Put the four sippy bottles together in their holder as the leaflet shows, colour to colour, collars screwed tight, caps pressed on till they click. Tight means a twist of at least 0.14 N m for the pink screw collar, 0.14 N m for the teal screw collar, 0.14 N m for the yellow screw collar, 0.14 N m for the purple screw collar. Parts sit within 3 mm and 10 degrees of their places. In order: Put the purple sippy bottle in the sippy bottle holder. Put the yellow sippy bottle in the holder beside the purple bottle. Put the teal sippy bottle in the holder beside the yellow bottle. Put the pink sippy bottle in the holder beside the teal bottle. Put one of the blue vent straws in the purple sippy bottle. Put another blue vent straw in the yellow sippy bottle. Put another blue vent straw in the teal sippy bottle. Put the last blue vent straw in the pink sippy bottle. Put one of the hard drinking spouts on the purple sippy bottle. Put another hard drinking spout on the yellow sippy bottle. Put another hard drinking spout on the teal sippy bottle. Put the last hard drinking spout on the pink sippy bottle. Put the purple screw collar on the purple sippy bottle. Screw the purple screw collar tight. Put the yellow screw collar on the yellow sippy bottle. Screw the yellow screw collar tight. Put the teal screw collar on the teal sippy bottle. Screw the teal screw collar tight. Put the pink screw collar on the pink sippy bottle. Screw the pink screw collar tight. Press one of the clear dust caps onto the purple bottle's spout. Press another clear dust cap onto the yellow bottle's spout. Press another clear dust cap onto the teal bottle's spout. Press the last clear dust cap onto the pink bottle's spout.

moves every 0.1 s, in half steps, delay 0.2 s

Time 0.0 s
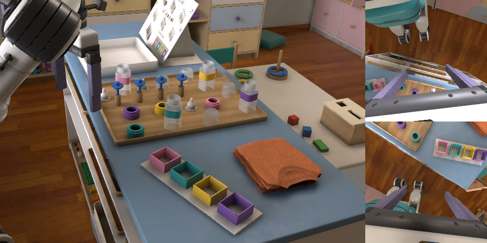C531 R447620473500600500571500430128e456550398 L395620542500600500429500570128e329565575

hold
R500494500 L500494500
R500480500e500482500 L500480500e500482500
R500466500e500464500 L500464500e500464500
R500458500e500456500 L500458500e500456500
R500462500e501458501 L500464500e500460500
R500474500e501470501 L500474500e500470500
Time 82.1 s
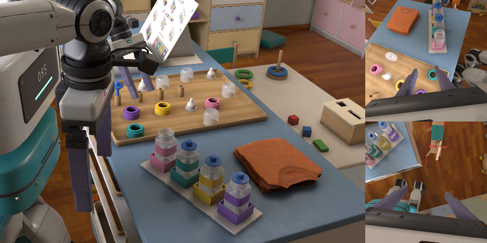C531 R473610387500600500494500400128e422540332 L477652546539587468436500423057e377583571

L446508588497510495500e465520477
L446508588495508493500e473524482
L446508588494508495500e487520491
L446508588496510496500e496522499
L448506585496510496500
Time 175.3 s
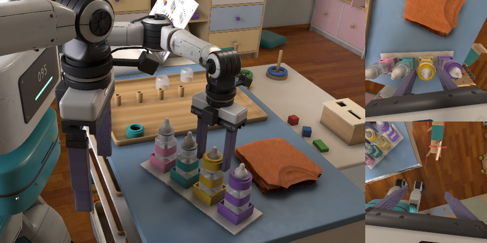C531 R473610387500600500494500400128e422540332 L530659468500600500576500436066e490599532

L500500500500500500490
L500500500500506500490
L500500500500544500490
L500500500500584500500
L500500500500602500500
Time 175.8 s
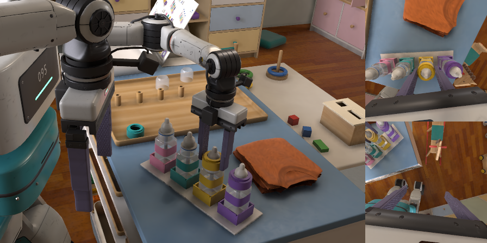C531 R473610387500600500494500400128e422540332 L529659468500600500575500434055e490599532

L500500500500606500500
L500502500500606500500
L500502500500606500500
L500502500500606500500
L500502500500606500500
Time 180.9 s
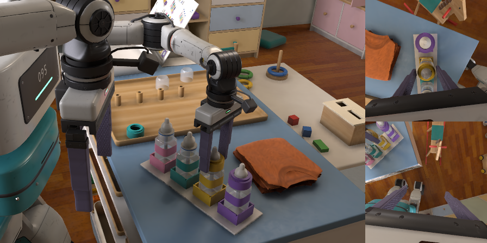C531 R473610387500600500494500400128e422540332 L530660468500600500444500417066e490598531

L499500501500394500500e499496504
L499500501500394500500
L500500500500396500500
L501498499500402500500
L500500500500438500500
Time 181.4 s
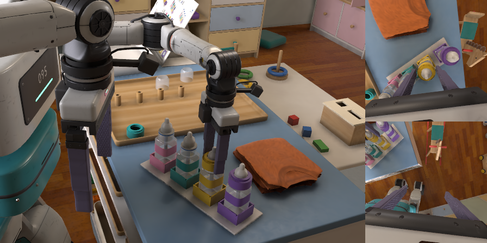C531 R473610387500600500494500400128e422541332 L529660468500600500539500408066e490598532

L499500499
L499500499501498501500
L500500500501500501460
L500500500500500500460
L500500500500500500460
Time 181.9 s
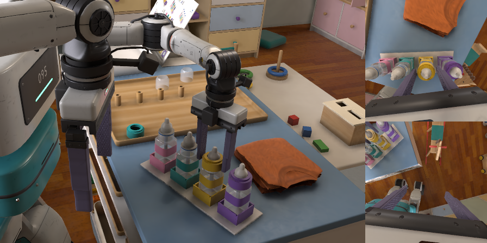C531 R473610387500600500494500400128e422540332 L529660468500600500577500436066e490598532

L500500500500500500460
L500500500500508500490
L500502500500544500490
L500502500500584500490
L500502500500602500500
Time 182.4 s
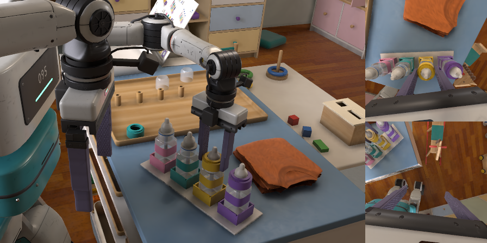C531 R473610387500600500494500400128e422540332 L529660468500600500572500431055e490598532

L500502500500606500500
L500502500500606500500
L500502500500604500500
L500504500500604500500
L500504500500606500500
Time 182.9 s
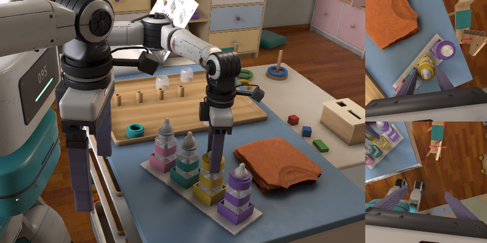C531 R473610387500600500494500400128e422540332 L529660468500600500495500400055e490598531

L500504500500606500500
L500504500500606500500
L500504500500606500500
L501504501499606501500
L501504501499604501500
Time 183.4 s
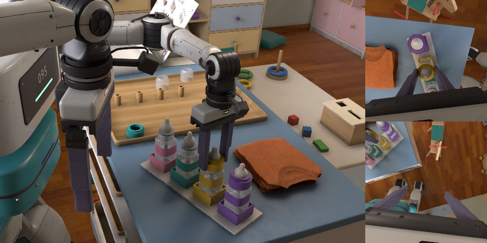C531 R473610387500600500494500400128e422540332 L529660468500600500409500458055e490598532

L500504500500604500500
L500504500500606500500
L500504500500606500500
L500504500500604500500e500494500
L500504500500604500500
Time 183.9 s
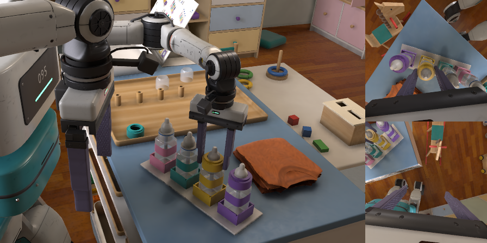C531 R473610387500600500494500400128e422540332 L529660468500600500410500545055e490598532

L501504501500606500500
L501504501500606500500
L500504500500606500500
L500504500500598500500
L500504500500562500500
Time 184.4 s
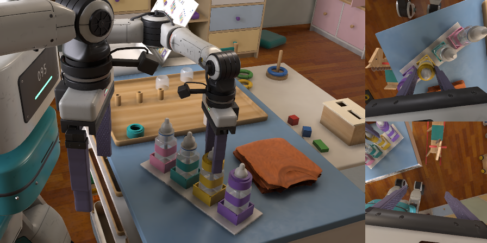C531 R472610387500600500494500400128e422539332 L529660468500600500488500599055e490597532

hold
hold
L500502500500502500500
hold
L500502500500498500500
L500502500500482500500
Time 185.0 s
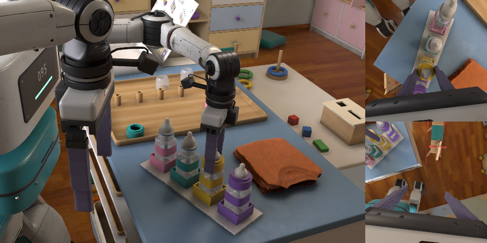C531 R473610387500600500494500400128e422540332 L529660468500600500534500594055e490597532

L500502500500466500511
L501502501500474500500
hold
L500502500500496500500
L501502499
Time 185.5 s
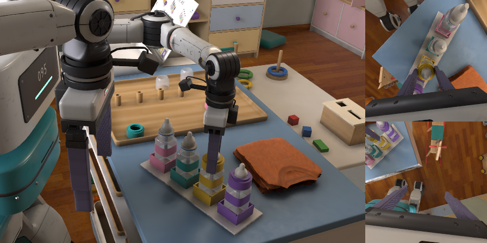C531 R473610387500600500494500400128e422539332 L529660468500600500519500598055e490597532

hold
hold
hold
L500468500
L497436503500498500500
L488420516500488500500
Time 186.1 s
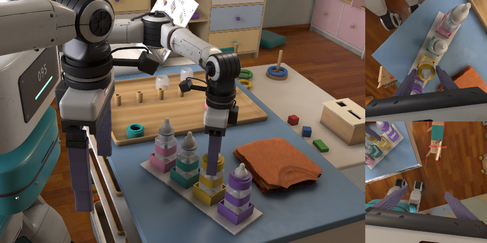C531 R473610387500600500494500400128e422539332 L530661468500600500518500598066e490597532

L476424533501478501503
L469442544501470501500
L465466549499464501500
L463484550499462501500
L461494551501462501500
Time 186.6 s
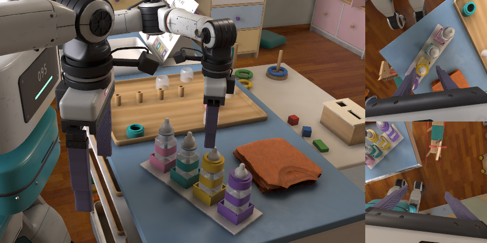C531 R473610387500600500494500400128e422539332 L525643474500600500503500600069e487589538

L463498550501464501500
L463500550500464503500
L462500552500462503500
L462500552500462500500e458498551
L463500550500464500500e457494545
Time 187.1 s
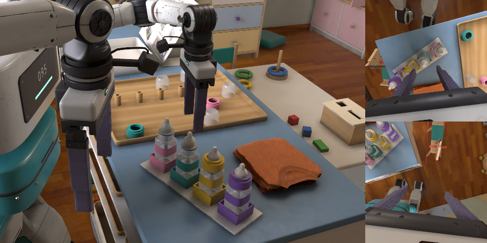C531 R473610387500600500494500400128e422540332 L515640488500600500468500595069e479589552

L462500549501464501500
L463502550500464503500
L462502552499464501500
L461508553500462500500
L461516553501462501500
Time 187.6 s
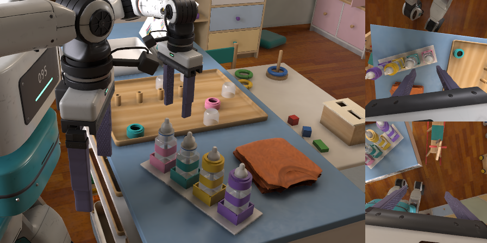C531 R473610387500600500494500400128e422540332 L505640502500600500437500578069e467589565

L459526555501464501500
L457534558501464501500
L454542561500462503500
L456550562499462501500
L454558564500464500500
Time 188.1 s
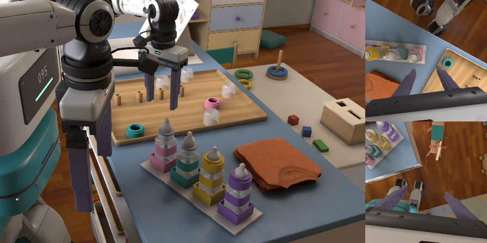C531 R473610387500600500494500400128e422540332 L494646517500600500414500551069e449592576

L453564565500464500500
L453568565501464501500
L456570562501466501500
L461564553500472500500
L467552543500478500500
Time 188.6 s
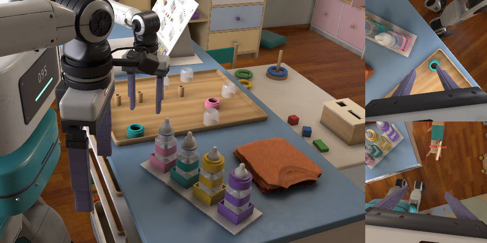C531 R473610387500600500494500400128e422540332 L480664536500600500401500515069e419595583

L480530525501488499500
hold
hold
hold
L500510482
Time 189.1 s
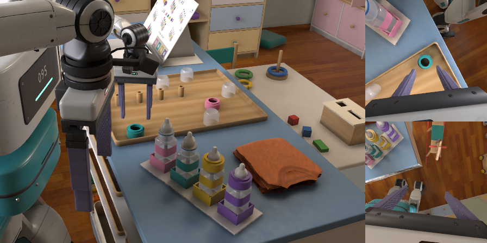C531 R473610387500600500494500400128e422540332 L474673544500600500400500501069e411593583

L501522466
L501536472
L501546487
L498542496
L499532499
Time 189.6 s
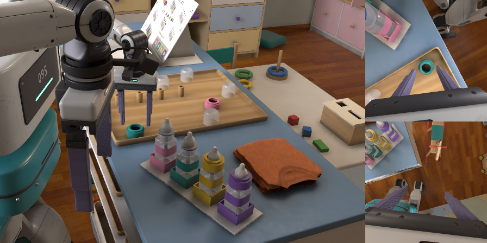C531 R473610387500600500494500400128e422540332 L474678539500600500400500502069e416594583

L500516500
hold
L500500500
L500500500500498500460
L500500500500498500460
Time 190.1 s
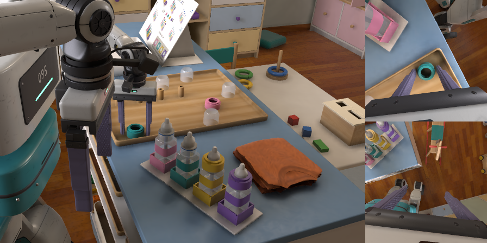C531 R473610387500600500494500400128e422540332 L474685538500600500400500502069e418595583

L500500500500500500460
hold
L500500500499500501460
L500500500499500501490
L500500500500500500490
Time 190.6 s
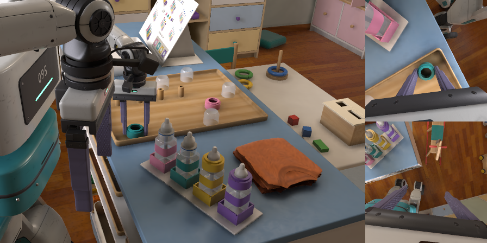C531 R473610387500600500494500400128e422540332 L474685538500600500400500501054e418595583

L500500500501500499490
hold
hold
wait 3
L500472500
L500440500
